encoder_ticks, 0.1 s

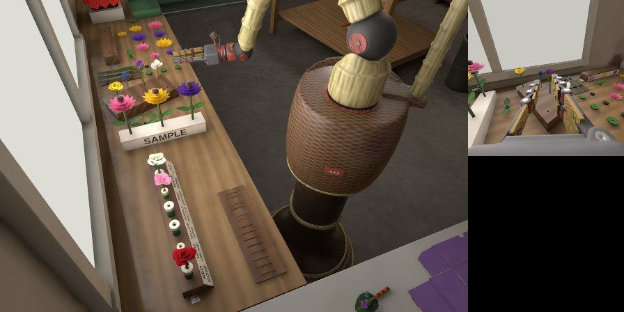R joints 124 38 59 63 124 72 16, -178 -709 1048, 32 -94 -11, -95 -32 -1, 28. Torso joints 421. Base. Camera 936 -107 1772, -65 -21 -73, -30 95 0
3453,2484,2723,2761,3462,2868,2235,28,421,0,0,2048

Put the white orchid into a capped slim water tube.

3437,2624,2689,2644,3546,2886,2220,28,421,0,0,2048
